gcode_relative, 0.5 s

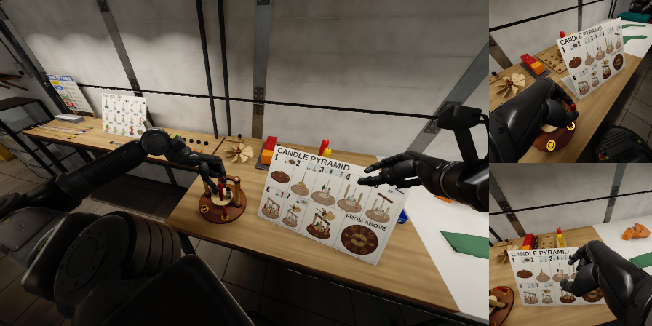R 461 48 334, 0 64 -77, 100 -1 0, 21, tips 15 21 124, 15 72 126, 6 44 75, -10 40 66, -21 39 59. L 256 366 218, -4 -52 -85, -100 2 3, 2, tips 16 -34 124, 16 -57 126, 7 -45 63, -10 -43 56, -22 -42 51. Base. Head 44 39. Camera 58 62 605, 55 54 -64, 70 -72 -1

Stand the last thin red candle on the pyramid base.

T1 G91 G1 X-0.6 Y0.1 Z0.2 A0.0 B0.0 C0.0 S21.9
T2 G91 G1 X-29.1 Y57.9 Z-68.6 A-0.1 B-0.4 C2.6 S0.0
